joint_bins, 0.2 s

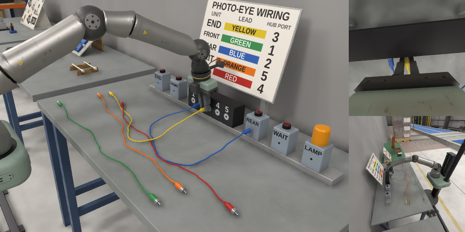R joints 5 59 -16 56 20 57 -21, 750 -145 66, 19 0 -98, -1 -100 0, 14. Torso joints 530. Base. Camera -7 -968 573, 54 72 -44, 80 -60 0

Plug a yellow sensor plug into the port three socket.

128 130 128 124 128 130 129 0 128 128 128 128
